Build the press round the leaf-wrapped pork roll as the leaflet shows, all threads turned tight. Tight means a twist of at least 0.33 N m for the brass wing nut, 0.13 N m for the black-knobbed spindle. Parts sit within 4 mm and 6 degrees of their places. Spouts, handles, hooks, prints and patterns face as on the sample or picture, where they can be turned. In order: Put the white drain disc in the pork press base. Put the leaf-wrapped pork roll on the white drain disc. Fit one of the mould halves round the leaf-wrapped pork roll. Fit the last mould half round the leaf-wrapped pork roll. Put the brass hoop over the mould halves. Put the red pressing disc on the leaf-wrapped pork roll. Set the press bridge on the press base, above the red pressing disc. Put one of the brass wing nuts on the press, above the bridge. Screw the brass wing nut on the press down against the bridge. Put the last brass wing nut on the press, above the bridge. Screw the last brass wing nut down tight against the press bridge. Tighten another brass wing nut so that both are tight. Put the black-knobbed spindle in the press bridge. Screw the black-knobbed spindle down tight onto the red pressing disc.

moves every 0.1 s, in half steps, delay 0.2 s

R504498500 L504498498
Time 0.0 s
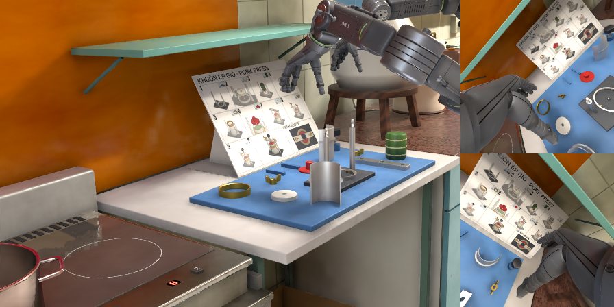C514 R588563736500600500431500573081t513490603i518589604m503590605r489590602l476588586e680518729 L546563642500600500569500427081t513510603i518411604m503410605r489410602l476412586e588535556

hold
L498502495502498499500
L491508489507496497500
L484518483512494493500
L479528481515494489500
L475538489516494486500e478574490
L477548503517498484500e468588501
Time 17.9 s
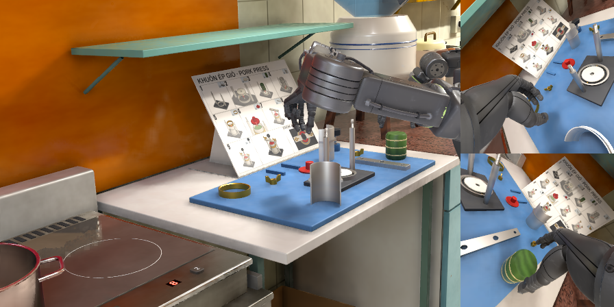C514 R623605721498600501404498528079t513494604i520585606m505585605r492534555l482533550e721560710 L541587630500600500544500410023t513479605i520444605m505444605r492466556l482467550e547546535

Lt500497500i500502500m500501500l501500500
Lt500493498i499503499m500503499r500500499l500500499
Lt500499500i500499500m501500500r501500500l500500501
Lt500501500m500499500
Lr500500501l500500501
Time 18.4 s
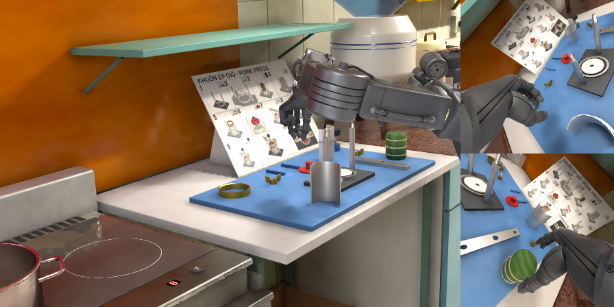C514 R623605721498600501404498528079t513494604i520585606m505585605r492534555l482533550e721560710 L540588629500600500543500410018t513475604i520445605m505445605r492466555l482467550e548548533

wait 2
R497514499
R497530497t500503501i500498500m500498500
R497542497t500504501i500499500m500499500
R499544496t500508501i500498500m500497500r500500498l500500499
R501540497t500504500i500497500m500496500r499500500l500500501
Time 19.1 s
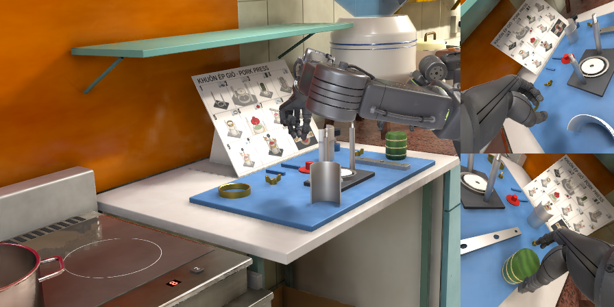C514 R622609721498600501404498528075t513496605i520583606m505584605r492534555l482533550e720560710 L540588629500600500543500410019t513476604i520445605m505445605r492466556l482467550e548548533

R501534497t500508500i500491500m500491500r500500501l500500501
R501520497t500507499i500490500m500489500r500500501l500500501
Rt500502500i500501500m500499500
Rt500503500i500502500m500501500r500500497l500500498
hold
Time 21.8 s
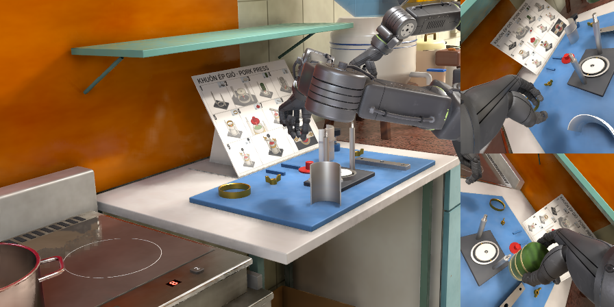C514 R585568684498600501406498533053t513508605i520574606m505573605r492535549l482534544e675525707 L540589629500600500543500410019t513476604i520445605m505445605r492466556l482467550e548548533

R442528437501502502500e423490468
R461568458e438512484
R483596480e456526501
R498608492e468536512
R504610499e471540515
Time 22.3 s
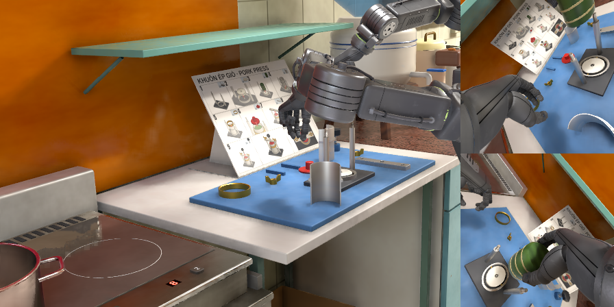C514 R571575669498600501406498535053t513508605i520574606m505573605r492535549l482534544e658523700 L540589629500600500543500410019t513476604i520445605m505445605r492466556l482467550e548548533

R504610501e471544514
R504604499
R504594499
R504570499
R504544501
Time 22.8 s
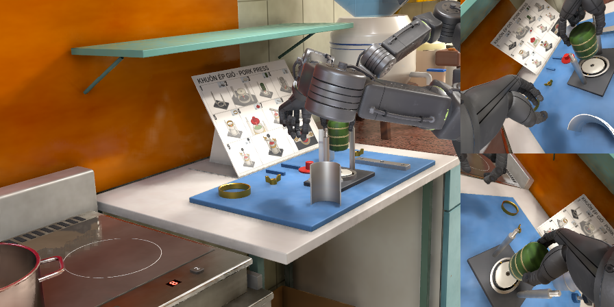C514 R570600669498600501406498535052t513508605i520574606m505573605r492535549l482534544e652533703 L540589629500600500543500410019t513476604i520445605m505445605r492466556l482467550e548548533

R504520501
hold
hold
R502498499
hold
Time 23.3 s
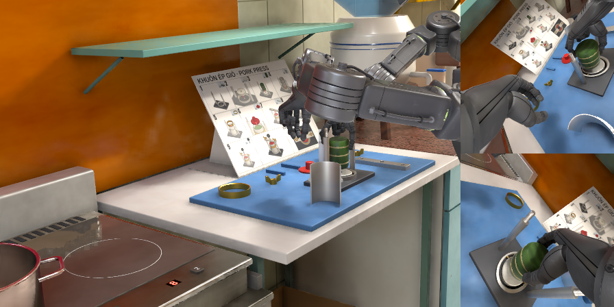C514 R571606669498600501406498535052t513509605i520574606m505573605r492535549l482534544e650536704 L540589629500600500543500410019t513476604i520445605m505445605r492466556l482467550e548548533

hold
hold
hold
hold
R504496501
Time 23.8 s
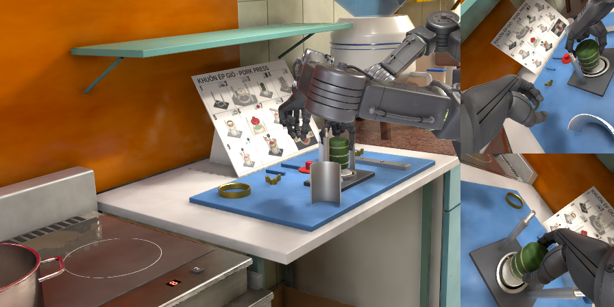C514 R570606669498600501406498535052t513509605i520574606m505573605r492535549l482534544e650536704 L540589629500600500543500410019t513476604i520445605m505445605r492466556l482467550e548548533

hold
hold
R504498501
hold
hold
R506504500496500499500
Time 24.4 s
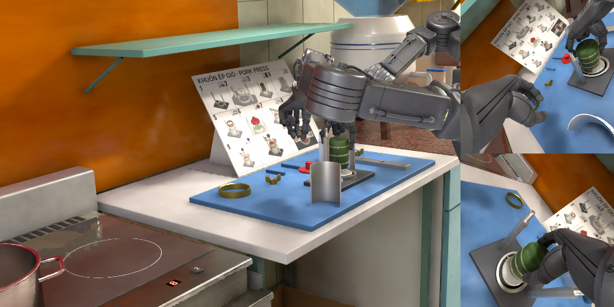C514 R571606669498600501406498535052t513509605i520573606m505573605r492535549l482534544e650536704 L540589629500600500543500410019t513476604i520445605m505445605r492466556l482467550e548548533

R508510499494500500500
R508512499
R506510500
R506508500
R504508499e496502499
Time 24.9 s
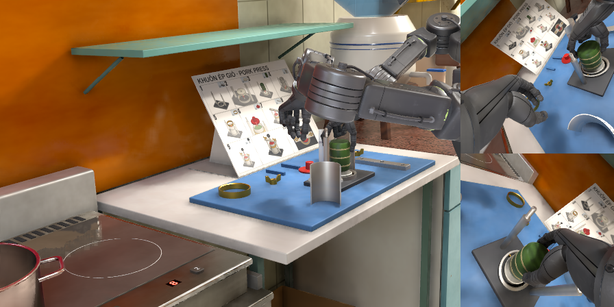C514 R572608669498600498406499535052t513509605i520573606m505573605r492535549l482534544e651538705 L540589629500600500543500410019t513476604i520445605m505445605r492466556l482467550e548548533

Re497500499
hold
hold
hold
hold
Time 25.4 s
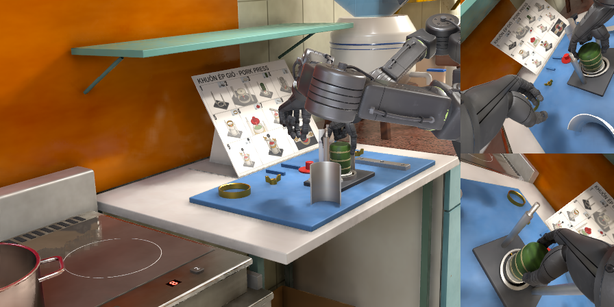C514 R572609669498600498406499535052t513509605i520573606m505573605r492535549l482534544e651538705 L540589629500600500543500410019t513476604i520445605m505445605r492466556l482467550e548548533

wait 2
Rt500503500m500498500 L512492498500512500500
Rt500499500i500500499m500499500 L520486498500524500500
Ri500501500m500501500 L530490495500534500500
R504492501t500498500i500502500m500502500 L534502495500540500500e502504493
R504474501t500498500i500503501m500503500 L536510495500542500500e501506491
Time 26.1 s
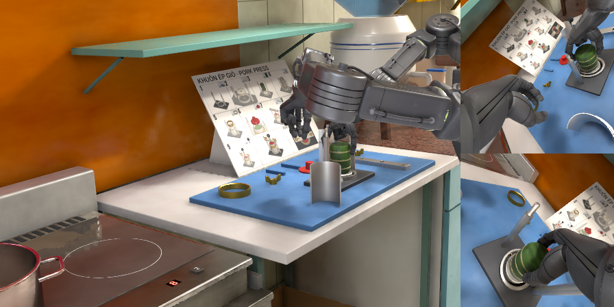C514 R572609669498600498406499535053t513508605i520573605m505573605r492535549l482534544e651538705 L542587629500600500535500406019t513476604i520445605m505445605r492466556l482467550e548548532

R506450504t500500499i500497500m500497500r500499507l500499506 L534514495502542499500e501508496
R515422514t500506500i500490500m500490500 L534518493502542499500
R528404527t500510500m500488500 L536520493500542500500
R546410546499498498500t500497500i500489500m500488500e580466514 L538524494500542500500
R563428566499496498500i500488500m500488500e600480523 L537528497500542500500
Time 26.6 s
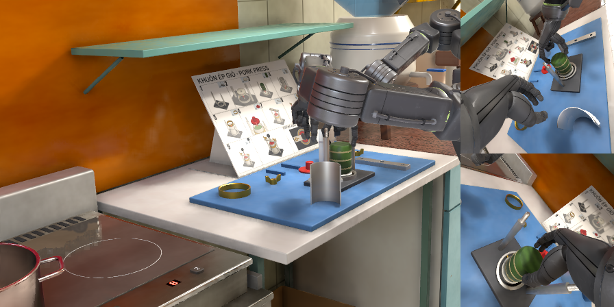C514 R573600670498600498406499535048t513509605i520569606m505569605r492534555l482533549e657532706 L549590628500600501503501400019t513476604i520445605m505445605r492466556l482467550e548551530

R576452581501494497500t500503499i500498499m500499499r500500499 L530536497500536500500
R582470587t500511499i500500499m500501499r500500498l500500498 L522540497500526500500
R586482590502496499500t500504500i500496500m500497500r499500500l501500500 L514528498500514500500
R586486590502494499500t500504500i500496500m500496500r500500501e616538520
R585492588501494497500t500504500r500500501l500500501e609540511 L504502499500502500500
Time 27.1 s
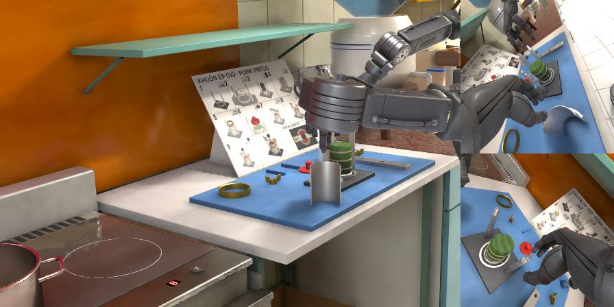C514 R588586686499600498405499532034t513515604i520561605m505561605r492534555l482533549e682533712 L555598627500600500475500403019t513476604i520445605m505445605r492466556l482467550e547554530

R581500581501494497500i500498500m500498500
R562514562t500505500i500498500
R541524542t500504500
R519520521t500504500m500499500
Ri500498500m500498500
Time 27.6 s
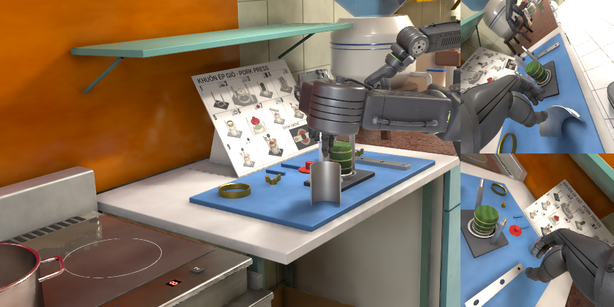C514 R605587705499600499404499528023t513520604i520555605m505556605r492534556l482533550e702542714 L556599627500600501474501403019t513476604i520445605m505445605r492466556l482467550e547554530

R502502499502500499500t500506499i499496500m500496499r500500498l500500498
Rt500501500i499500500m500499500r499500500l501500500
Ri500501500m500501500r500500501
Rr500500501l500500501
Ri501501500
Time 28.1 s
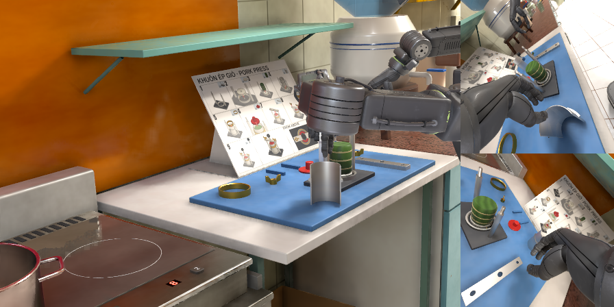C514 R606589706500600500404500528018t513524604i519554605m505554605r492534556l482533550e703543714 L556599627500600501474501403019t513476604i520445605m505445605r492466556l482467550e547554531

hold
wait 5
L504514501
L504528501t500495499i500502499m500502499r500500499l501500499
L504536501t500499500i500502500m500502500r500500499
L502532499t500496500i500504500m500504500r500499500
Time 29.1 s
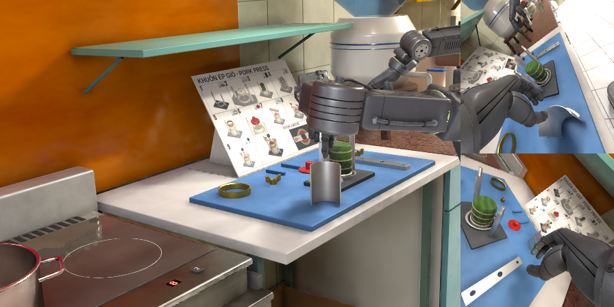C514 R606589706500600500404500528019t513523604i520555605m505555605r492534556l482533550e703543714 L556602627500600500474500403016t513474604i520446605m505446604r492466555l482467550e547555531

L502520499t500498501m500503501r500500501
Li500504500m500504500l500500501
L502502499i500502500m500501500
Lt500496498i500502499m500502499r500500499l500500499
Lt500498500i500501500m500502500r500500499l499500500
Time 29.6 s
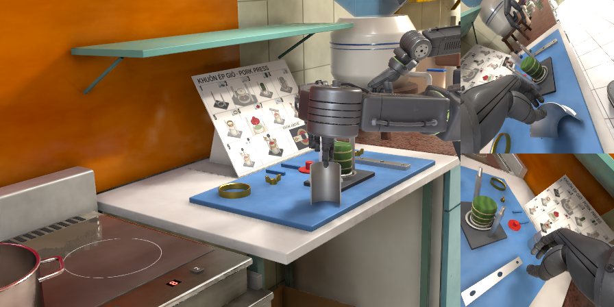C514 R606589706500600500404500528019t513523604i520555605m505555605r492534556l482533550e703543714 L556606627500600501474501403010t513472605i520450605m505450605r492466556l482467550e547556531

Lt500496500i500504500m500504500l499500500
Lt500498501i500503501l500500501
Lt500496500i500504500m500504500
Lt500496500i500505500m500504500l501500500
L500496500t500495500i500505500m500504500
L494480508500494500500t500497498i499501499m500500499
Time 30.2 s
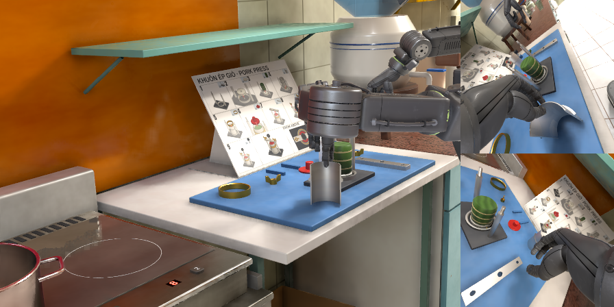C514 R606589706500600500404500528019t513523604i520555605m505555605r492534556l482533550e703543714 L556606627500600501474501403000t513468605i520454606m505455605r492466555l482467550e547556531

L482464523500488500500t501492496i499503498m500502498r500500498l500500498e495474523
L460460546500476500500t501491496
L442466569498466501500t501491497m500504498r500500497l501500498
L432476583498460501500i499504499l501500498
L429484588499456503500r500500498
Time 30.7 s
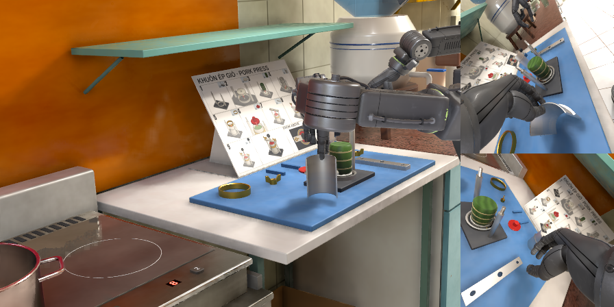C514 R606588706500600500404500528019t513523604i520555605m505555605r492534556l482533550e703543714 L551600633500600500483500401000t513466604i520455605m505455605r492466553l482467548e545551538

L435488586501454502500r500500498l500500498e489470590
R501498497 L445490585501454502500e494470592
L462490584501456502500r500500498l500500498e500468592
L476490583499456503500
L495490582499454503500
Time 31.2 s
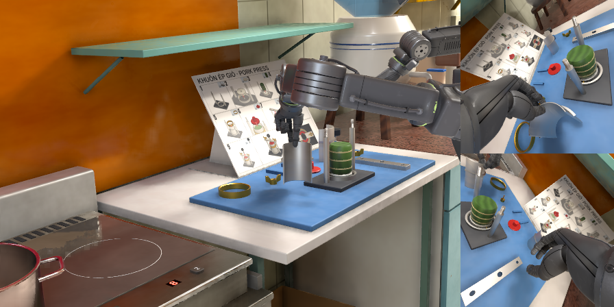C514 R606589706500600500404500528019t513523604i520555605m505555605r492534556l482533550e703543714 L537597652501600498517498402000t513466604i520455606m506455605r492467551l482467546e543544558

L511490580499454503500
L527490577501456502500r500499499l500499499
L543490574500456500500
L558492570500456500500e537470597
L572494561500456500500e545468595
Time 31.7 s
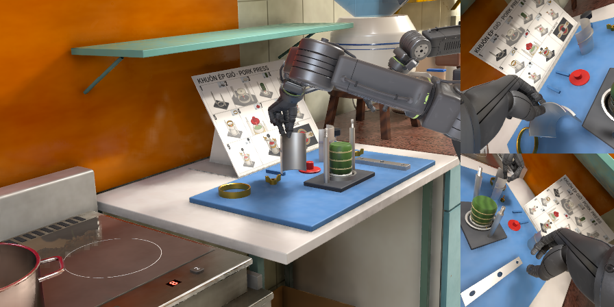C514 R606589706500600500404500528019t513523604i520555605m505555605r492534556l482533550e703543714 L537595671501600497550497413000t513466604i520455606m506455605r492466549l482467544e546538579

L586498538500460500500r499499499l500499499
L596504511500466500500
L584506488500478500500
L561506474
L533504477
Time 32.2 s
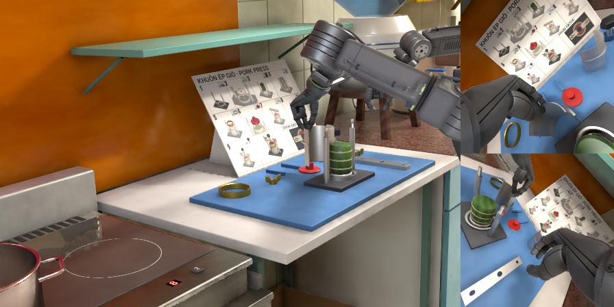C514 R606589706500600500404500528019t513523604i520555605m505555605r492534556l482533550e703543714 L555595681502600497574496433000t513466604i520455606m506455605r491465548l482465543e555531594

hold
hold
hold
hold
L501498496
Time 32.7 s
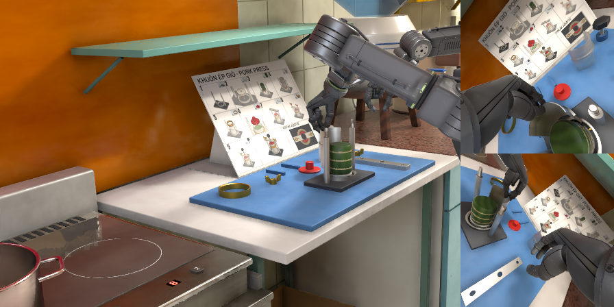C514 R606589706500600500404500528019t513523604i520555605m505555605r492534556l482533550e703543714 L561596678503600497575496434000t513466604i520455606m506455605r491465548l482465543e555531593

hold
hold
hold
hold
L501498497500498500500
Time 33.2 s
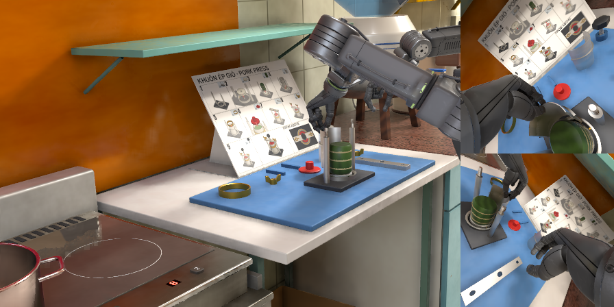C514 R606589706500600500404500528019t513523604i520555605m505555605r492534556l482533550e703543714 L561596678503600497575496434000t513466604i520455606m506455605r491465548l482465543e555531593

L504500492502498499500t502493498i499505498m499504499r500499500
L512504486506496500500
L517510480509494501500e499492492
L516512478509492501500
L512512484
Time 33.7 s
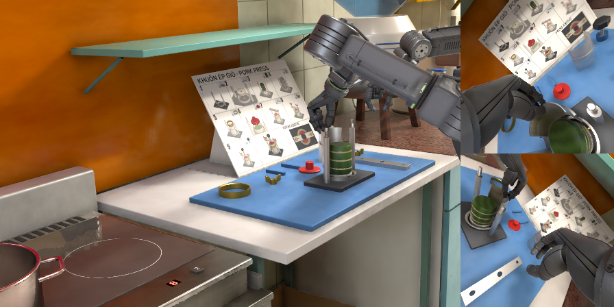C514 R606589706500600500404500528019t513523604i520555605m505555605r492534556l482533550e703543714 L562597677503600499577497436000t513467604i520456605m505456605r491464548l482465543e555530592

L505514490
L503516495
L501520496
L501518496
hold
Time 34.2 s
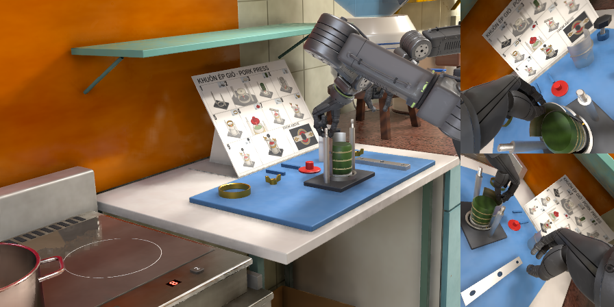C514 R606589706500600500404500528019t513523604i520555605m505555605r492534556l482533550e703543714 L564600675502600502578500438000t513467604i520456605m505456605r491464548l482465543e555530592

L501502497
hold
hold
hold
hold
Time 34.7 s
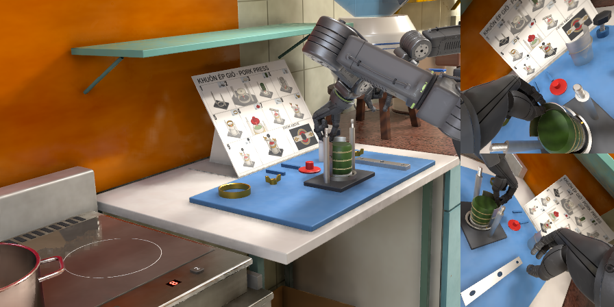C514 R606589706500600500404500528019t513523604i520555605m505555605r492534556l482533550e703543714 L564602674502600502578500438000t513467604i520456605m505456605r491464548l482465543e554531592

hold
hold
L501498497501500502500
L501498496
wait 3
R487492506500502500500 Lt501494498i499503499m500502499
R471486515501504502500 L499496496t500498500i500501500m500501500
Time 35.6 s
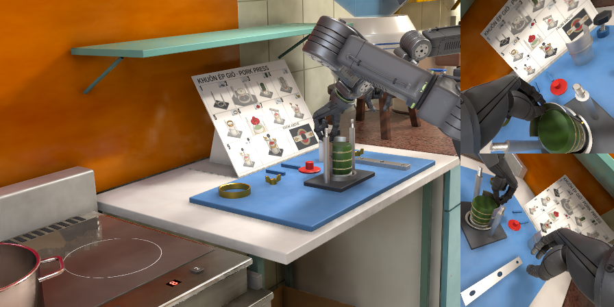C514 R606589706500600500404500528019t513523604i520555605m505555605r492534556l482533550e703543714 L564602674501600502578500438000t513467604i520456605m505456605r491464548l482465543e554531593

R447494532501510504500 L499494496t500501500i500499500m500499500
R426506545502514506500 L499490496t500501500i500499500m500499500
R412520553504516507500e415488504 L499472498t500502500i500498500m500498500
R405526558504516507500e413492503 L498448494t500502500i500497500m500497500
R409532557504516507500e410502501 L491422480500504500500t500505500i500494500m500494500r500501501l500500501
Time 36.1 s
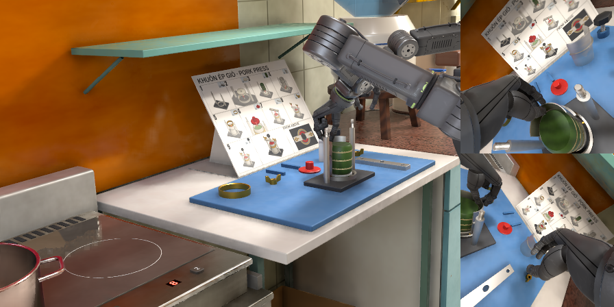C514 R593589714497600500407497536019t513523604i520555605m505555605r492534556l482533550e691541715 L564600674501600502578500438002t513469605i521454606m505454605r491464548l482465543e555530592

R415538550504514507500e414512500 L483408461500510500500r500502503l500501503
R438542537504510507500e433516500 L469420436500518500500r500502503l500501502
R461538521504506505500 L455442413498526501500r500501505l501501504
R482526508503504503500 L448470397498530501500i499499500e469514371
L446490391498532501500r500500503l501501503e474530366
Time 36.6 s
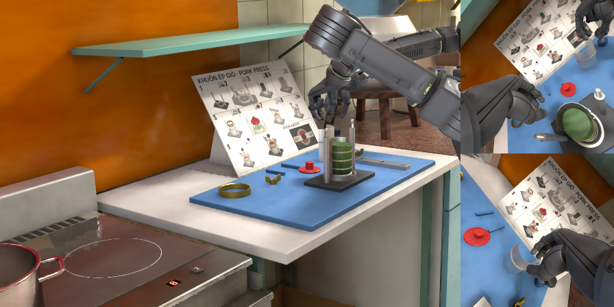C514 R576597725493600503410493544019t513523604i520555605m505555605r492534556l482533550e675542715 L559584665501600502572501431013t513473605i521449606m505448605r492466551l482466546e552525575

R500502500 L444500390498532501500r500500502l500501502
L444504390496532501500r500500502
L445510394497530503500l500500501
L449518401499528503500
L464528426498522501500
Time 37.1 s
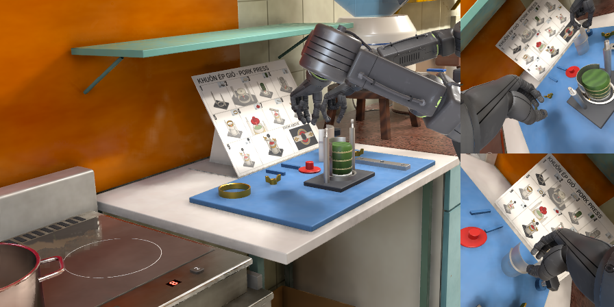C514 R575599725493600504411492545019t513523604i520555605m505555605r492534556l482533550e674543715 L545584638500600501551501414013t513474605i520448606m505448605r492466555l482467550e548535544

L476530451498514501500
L491522478498508501500
hold
hold
hold
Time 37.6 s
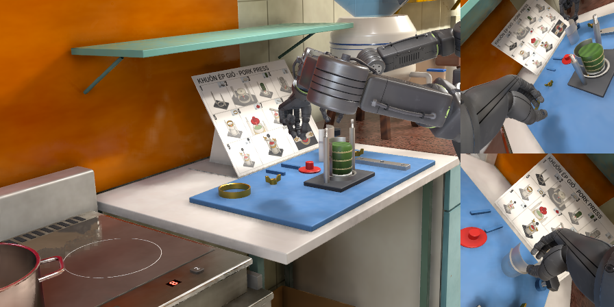C514 R575599725493600504411492545019t513523604i520555605m505555605r492534556l482533550e674543715 L540588630500600500543500410013t513474605i520448606m505448605r492466555l482467550e549544533

hold
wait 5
L504500501
Le501490504
hold
L502498499
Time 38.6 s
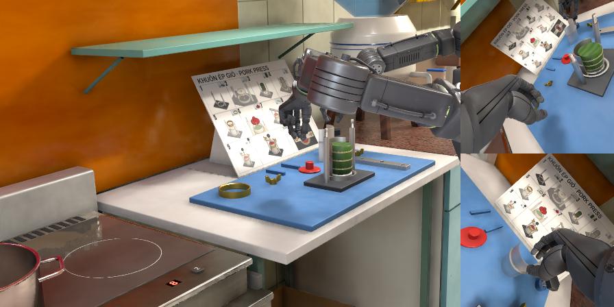C514 R575599725493600504411492545019t513523604i520555605m505555605r492534556l482533550e674543715 L540589630500600500543500410013t513474605i520448606m505448605r492466555l482467550e549544533

hold
R501502497t500503500i500498500m500498500
R501514497i499499500m500499500
R501528497t500507498i499497499m500497499r500500498l501500498
R501534497t500504500i500496500m500496500r500501500l501500500
